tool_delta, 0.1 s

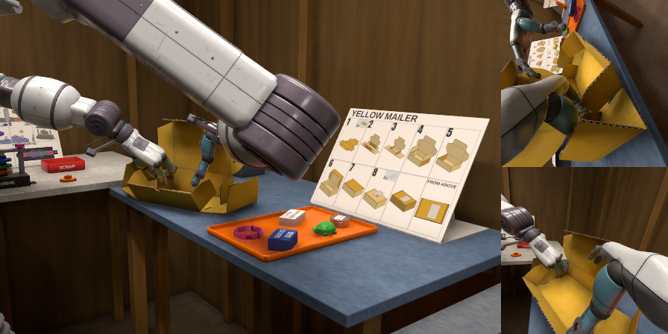R -136 237 1299, -43 81 39, 7 -40 91, 119, tips 22 -31 142, 30 147 142, 6 147 144. L -266 313 1463, 29 75 59, -86 -6 50, 0, tips 20 -47 152, 30 -64 154, 6 -64 153. Base. Camera 362, 0 19 98, 100 0 0

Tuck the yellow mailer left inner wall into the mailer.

R498498499493508515500t500500499i500500500m500499501 L506501510499502500500t505467485i499523489m501509496 B500500500
